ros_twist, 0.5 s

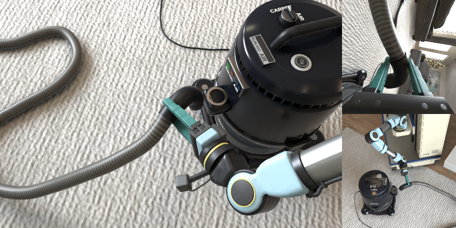R 758 -157 318, 94 8 -34, 34 6 94, 42. Camera 527 9 896, 35 -25 -90, -51 -86 4

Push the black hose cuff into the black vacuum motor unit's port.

twist: {linear: {x: 0.006, y: -0.069, z: 0.023}, angular: {x: 0.02, y: 0.00, z: -0.03}}
gripper: {position: 0.000}
